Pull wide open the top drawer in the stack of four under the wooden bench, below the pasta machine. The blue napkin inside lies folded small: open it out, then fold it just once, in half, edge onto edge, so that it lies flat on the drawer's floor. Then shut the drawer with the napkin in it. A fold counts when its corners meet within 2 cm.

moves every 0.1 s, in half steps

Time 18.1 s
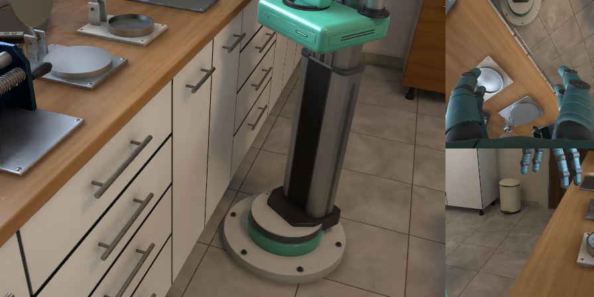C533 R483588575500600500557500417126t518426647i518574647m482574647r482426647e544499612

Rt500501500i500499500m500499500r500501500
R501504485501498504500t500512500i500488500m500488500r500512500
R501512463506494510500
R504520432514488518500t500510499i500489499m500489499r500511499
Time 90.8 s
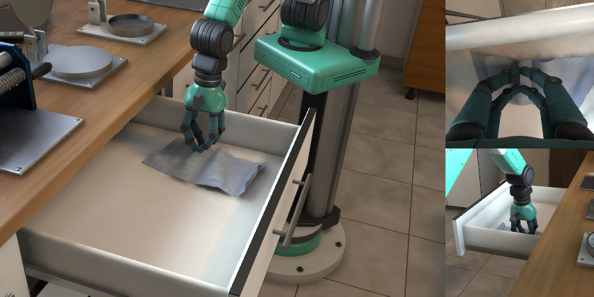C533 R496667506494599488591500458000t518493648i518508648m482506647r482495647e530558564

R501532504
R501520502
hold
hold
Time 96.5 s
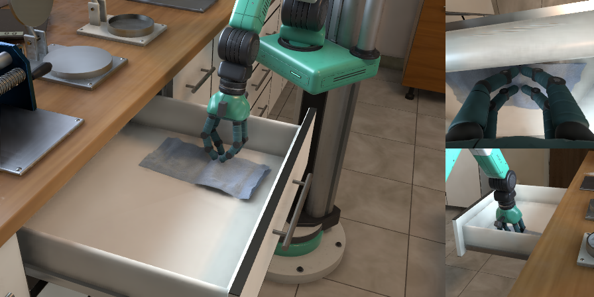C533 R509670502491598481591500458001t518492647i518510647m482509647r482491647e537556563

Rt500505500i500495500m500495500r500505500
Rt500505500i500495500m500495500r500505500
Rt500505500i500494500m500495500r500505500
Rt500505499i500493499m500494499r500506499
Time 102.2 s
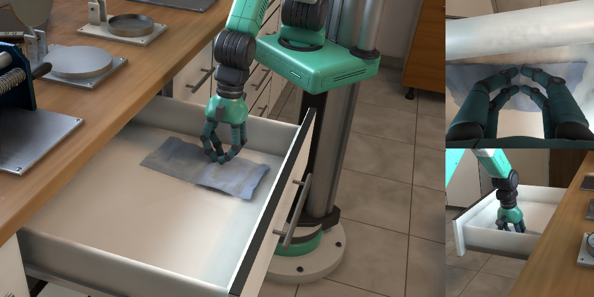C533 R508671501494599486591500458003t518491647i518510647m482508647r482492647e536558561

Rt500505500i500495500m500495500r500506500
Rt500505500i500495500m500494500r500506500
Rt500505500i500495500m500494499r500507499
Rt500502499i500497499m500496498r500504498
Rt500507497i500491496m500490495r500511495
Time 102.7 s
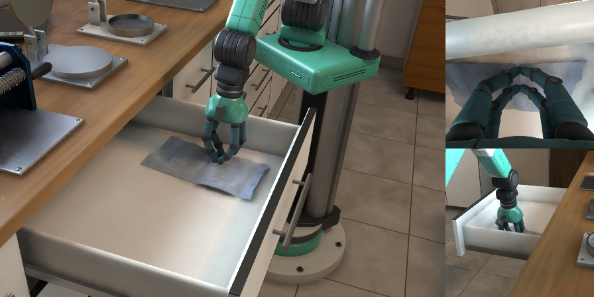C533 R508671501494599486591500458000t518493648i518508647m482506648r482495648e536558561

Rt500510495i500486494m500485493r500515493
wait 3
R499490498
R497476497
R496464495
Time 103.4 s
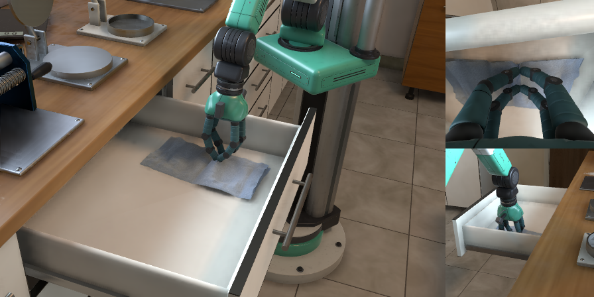C533 R508668501494599486591500458000t518493647i518508648m482506648r482495648e537558561

R496466495
R499480496
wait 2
R500500500
R499498498
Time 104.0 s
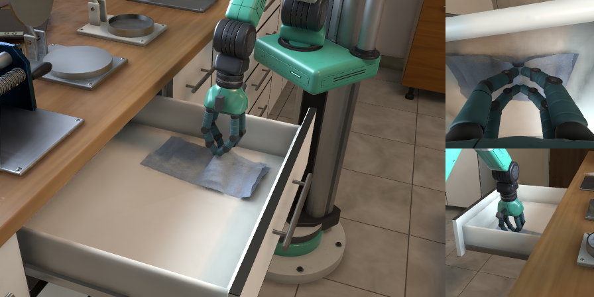C533 R508665500494599486591500458000t518493647i518508648m482506648r482495648e537556563

R496482489
R489462476
R482444460
R476436449
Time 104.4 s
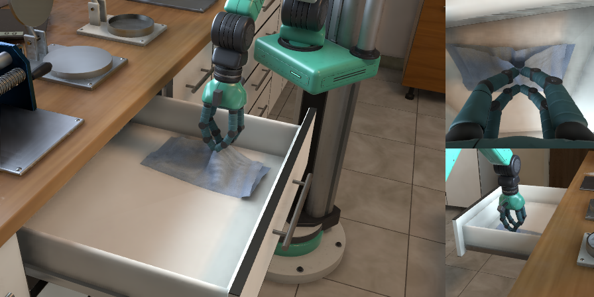C533 R506660497494599486591500458000t518493647i518508648m482506648r482495648e537556563

R472436438
R469442431501500497500
R464456424499500498500
R462470418496500501500
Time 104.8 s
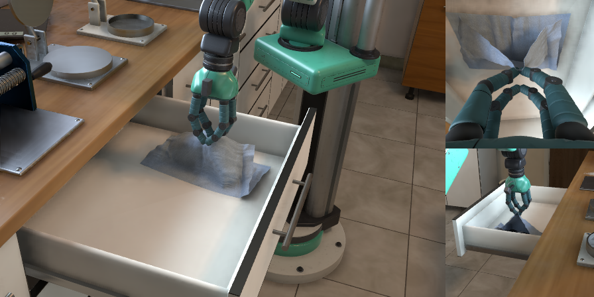C533 R500647483495599486591499458000t518493647i518508648m482506648r482495648e534563557

R460482415489500504500
R460492413483500507500
R459506415476500511500
R460520419473500513500
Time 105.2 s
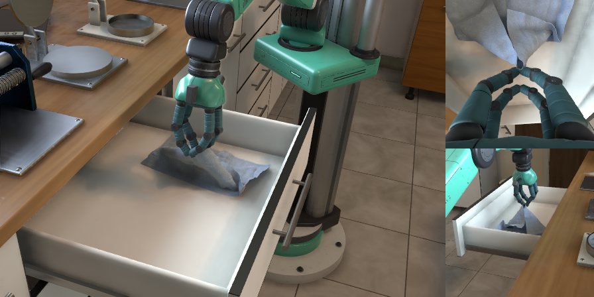C533 R492645467491597477591499458000t518493647i518508648m482506648r482495648e530578549

R467530425471500513500
R470536432471500513500
R475538446475500512500
R481534458480500510500
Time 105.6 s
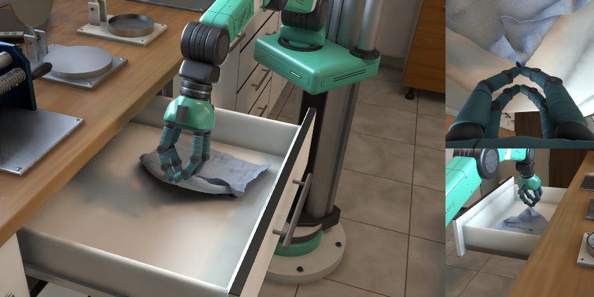C533 R486652453483590461591499458000t518493647i518508648m482506648r482495648e529585545

R488522475488500507500
R496510489
hold
hold
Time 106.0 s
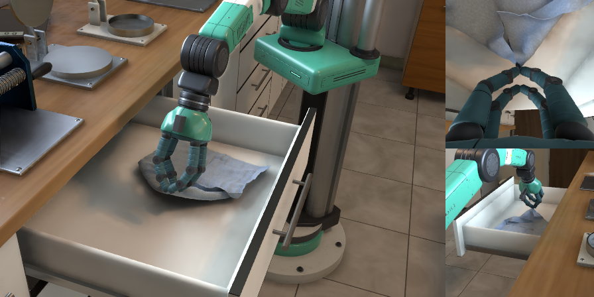C533 R484654450480588456591499458000t518493647i518508648m482506648r482495648e529587545

hold
R500500500
R499502498498500501500
R495510493
R494514490496500501500
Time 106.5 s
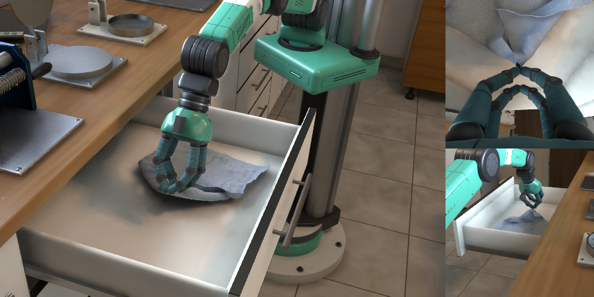C533 R484655449480587455591499458000t518493647i518508648m482506648r482495648e529588544

R495512491
hold
hold
hold
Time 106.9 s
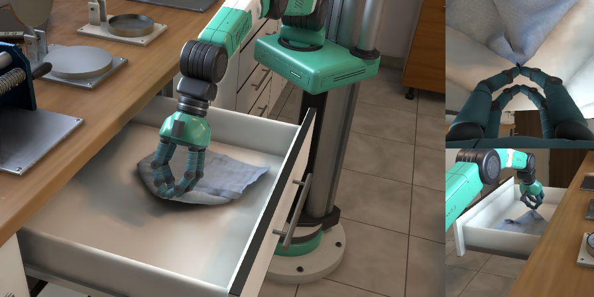C533 R483656448480587454591499458000t518493647i518508648m482506648r482495648e528589544

Rt500509496i500488494m500487494r500513493
Rt500501498i500496497m500496497r500504497
Rt500491499i500507498m500508498r500491498
Rt500487500i500512499m500514499r500486499
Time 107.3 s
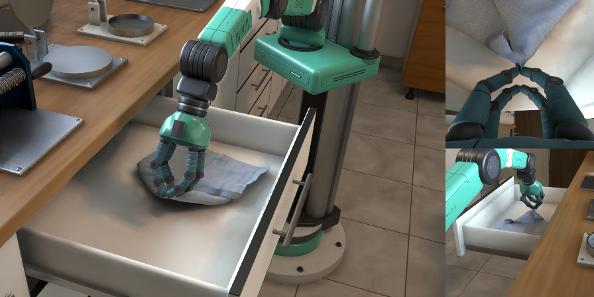C533 R483656448480587454591499458000t518492646i518508646m482507647r482493647e528589544

Rt500487500i500513500
Rt500493500i500508501r500491500
Rt500498500r500496500
hold
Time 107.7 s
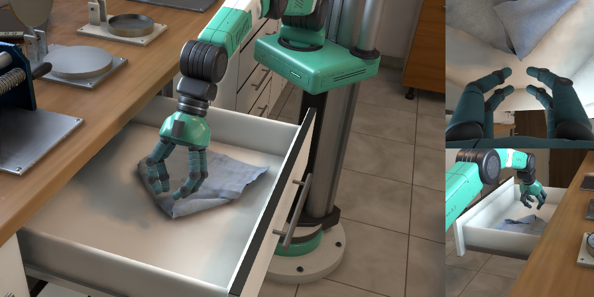C533 R483656448480587454591499458024t518480647i518520647m482520647r482481646e528589544

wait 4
R500494500
R500480500498500501500
R499464498496500501500
R501452497494500502500
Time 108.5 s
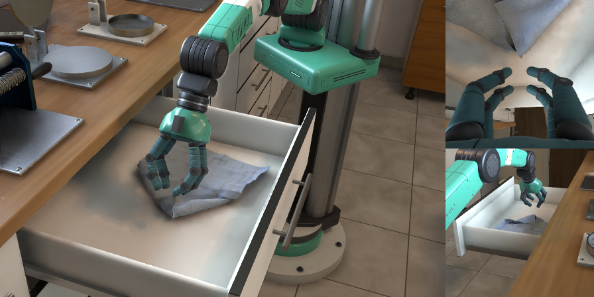C533 R483653448479586453591499458024t518480647i518520647m482520647r482480646e529587545

R501450497494500502500
R501454497494500502500
R499468498
hold
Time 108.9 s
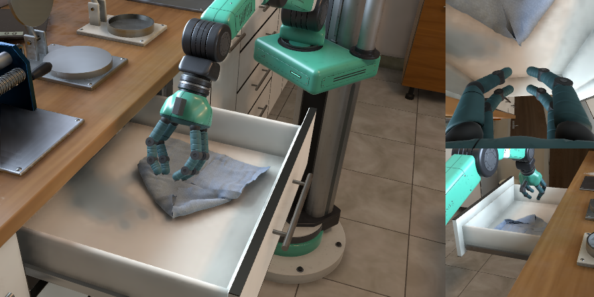C533 R483644447478584450591499458024t518480647i518520647m482520647r482480646e529583546

hold
hold
R502506510503486501500t500505500i500495500m500495500r500505500
R506512521507470502500
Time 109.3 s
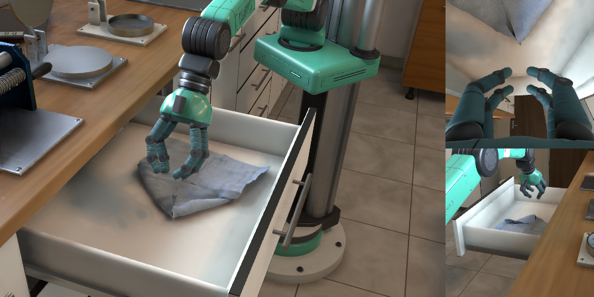C533 R484644448479584450592499461022t518481647i518519647m482519647r482481647e529583547

R508520538513454501500t500505500i500495500m500495500r500505500
R511524545517442500500t500503499i500496499m500496499r500504499
R514528548519434499500t500509496i500487495m500488495r500512495
R514530548520432501500t500503499i500496499m500496499r500504499
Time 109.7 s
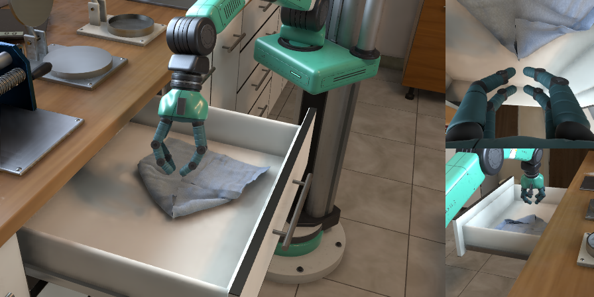C533 R486649456496589455600502496008t518488645i518512645m482512645r482488645e525581549

R514530548520432501500t500506498i500492497m500492497r500508497
R514528546518436502500t500496503i500506503m500505503r500494503
R510524537515448501500t500496502
R509516524511462500500
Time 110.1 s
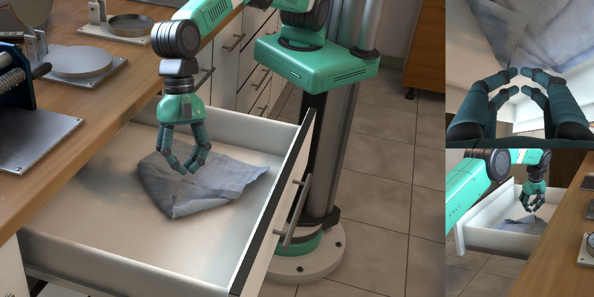C533 R489654465512594467593501537006t518488646i518511646m482511646r482489646e521586549

R505510513506480500500
Ri500501500
hold
hold
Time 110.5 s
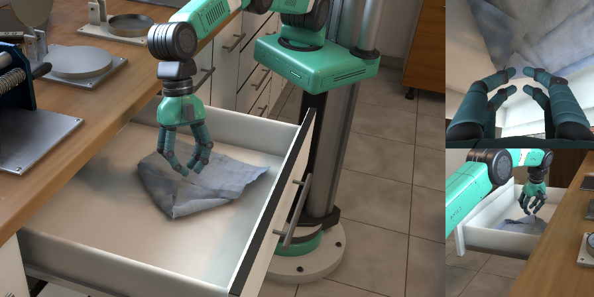C533 R490655466515595471589500545011t518486647i518513647m482513647r482486647e520588549

R500516494497498499500
R502532489492496497500
R502550482489494494500
R504552481489494494500
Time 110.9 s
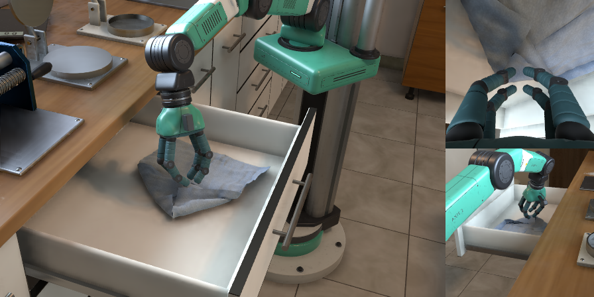C533 R490662464518593467588500547011t518486647i518513647m482513647r482486647e519591548

R502548484490494495500
R504540488492496497500
R502530495
R501524497
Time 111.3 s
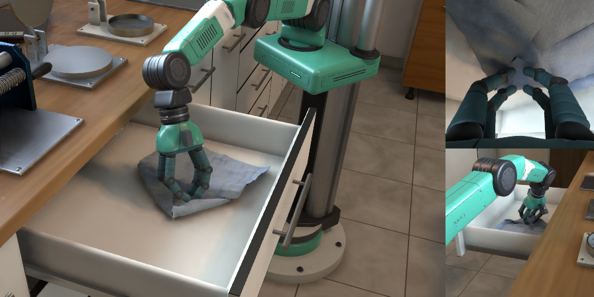C533 R491669462521591463587500550011t518486647i518513647m482513647r482486647e517596547

R500512500
R500504500
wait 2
Rt500505500i500496500m500495500r500505500
hold
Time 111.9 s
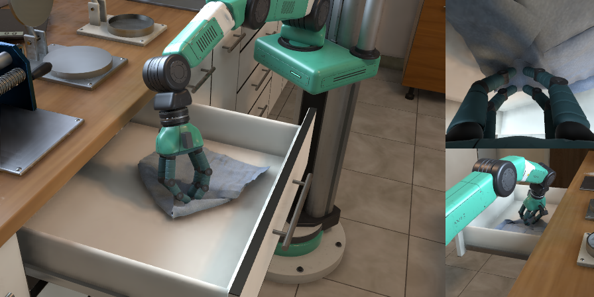C533 R491670462521591463587500549008t518489647i518512646m482511647r482488647e517597547

Rt500505500i500495500m500494500r500505500
Rt500505500i500495500m500494500r500505500
Rt500505500i500495500m500494500r500505500
Rt500505500i500495500m500494500r500506500
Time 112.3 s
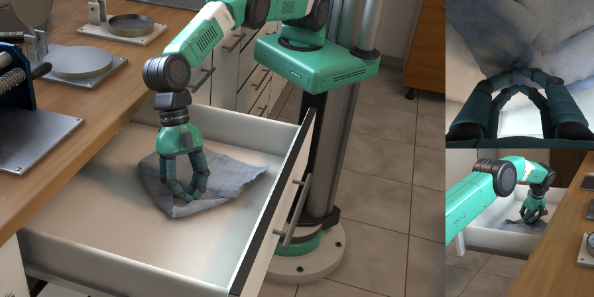C533 R491670462521591463587500549000t518494647i518508647m482506648r482492647e517597547

Rt500505500i500495500m500494499r500506499
Rt500505500i500494500r500507499
Ri500493499
Ri500496499r500505498
Rt500508496i500490496m500488495r500511495
Rt500511494i500486493m500483492r500516492
hold
Rr500515493
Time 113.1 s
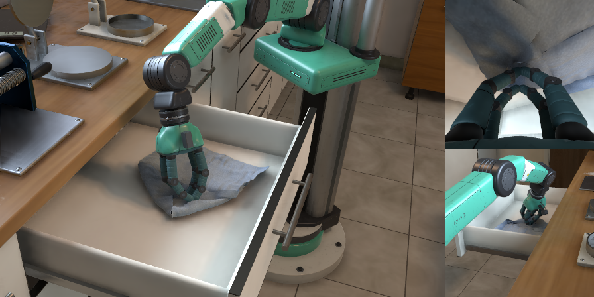C533 R491670462521591463587500549000t518497647i518507648m482505648r482494648e517597547

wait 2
R500490496
R503476492
R505466492t500509496i500487495m500486494r500513494
R504468494t500510495i500486494m500485493r500515493
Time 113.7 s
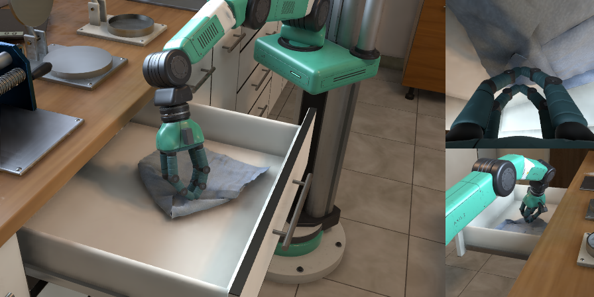C533 R491666461521591463587500549000t518497647i518508648m482505648r482494648e518596547

R503480497i500485494m500484493
hold
Rt501499499i500496498m500499498r500502498
hold
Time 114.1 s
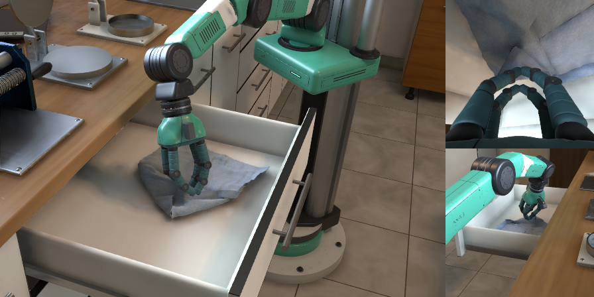C533 R492664460521591463587500549000t518496647i518508648m482505649r482494648e518596547

hold
Rt500503499i500494498m500495498r500505498
Rt500505498i500493497m500493497r500507497
hold
Rt500504498i500494498m500495498r500506498
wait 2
Rt500503498
Ri500495497r500505497
Rm500495497
Rt500504498i500494497m500494497r500506497
hold
Rt500499499i500499499m500499498r500501498
Rt500493499i500506499m500506499r500494499
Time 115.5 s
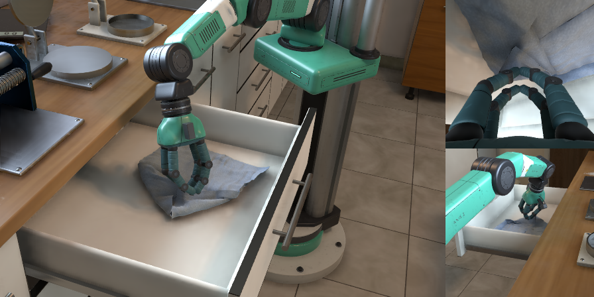C533 R492664460521591463587500549000t519494647i518506647m482506647r482494647e518596547

Rt500490500i500510500m500510500r500491500
hold
Rt500496501i500505501
R498506501m500502500
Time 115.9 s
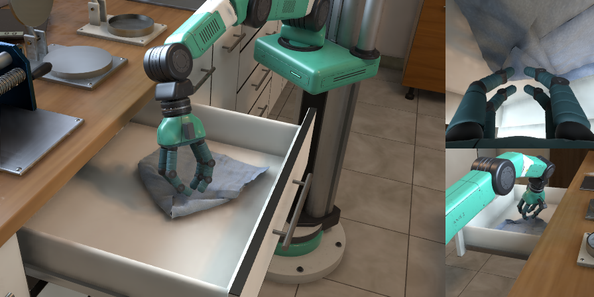C533 R492664460521591463587500549015t519484647i518515647m482515647r482485647e518596547

R498520501497500499500
R497534503t500501500m500499500
R499534503497500499500i500499500r500501500
R500524500
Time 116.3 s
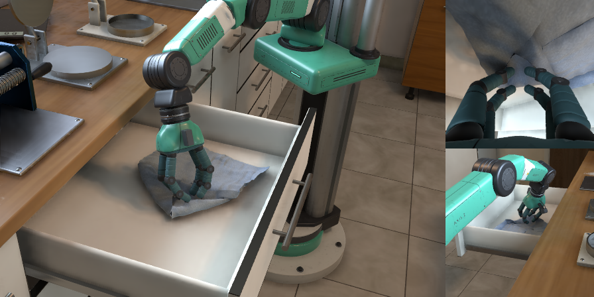C533 R491669461521590462587500550015t519485647i518515647m482515647r482485647e518597547

R500514500
hold
hold
Rt500505500i500495500m500495500r500505500
hold
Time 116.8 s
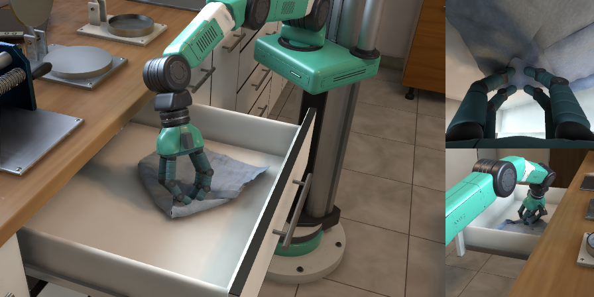C533 R491670461521590462587500549010t519487647i518514647m482513647r482488647e517597547

Rt500506500i500494500m500494500r500505500
Rt500506500i500494500m500494500r500506500
Rt500506500i500494500m500494500r500506500
Rt500506500i500494500m500494500r500506500
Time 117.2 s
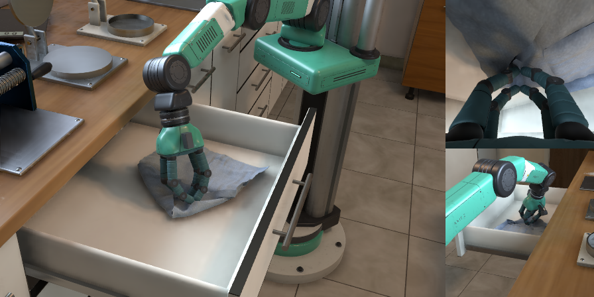C533 R491670461521590462587500549000t519494647i518509647m482507647r482493647e517597547

Rt500506499i500494499m500494499r500506499
Rt500506499i500493499m500493499r500507499
Rt500506498i500492497m500493497r500507497
Rt500510495i500486494m500487494r500513494
Rt500511495i500484493m500485493r500515493
Rt500511495
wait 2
R502492495
R503478492
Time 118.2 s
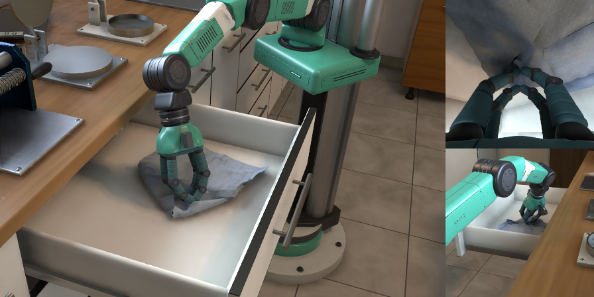C533 R491669461521590462587500549000t519495648i518509648m482506648r482495648e517597547

R505468492t500510495i500486494m500487494r500512494
R504468494t500508497i500489496m500490496r500509496
R502480495i500490496m500491496
R501492497
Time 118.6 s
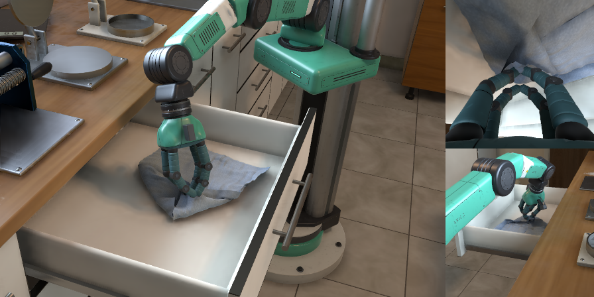C533 R492664459521590462587500550000t519495648i518509648m482506648r482494648e518596547

hold
hold
hold
hold
R506492493500502506500
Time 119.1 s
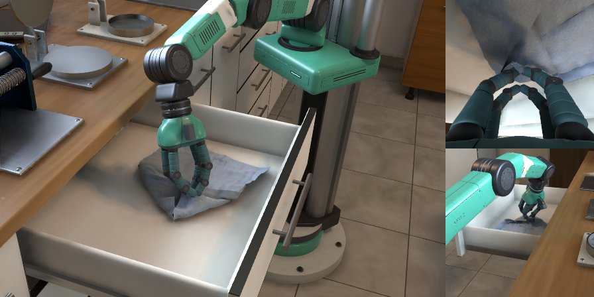C533 R492664459521590462587500550000t519495648i518509648m482506648r482494648e518596547

R511486485502504516500
R521480472503508529500
R526480466504510537500
R531482458503512542500
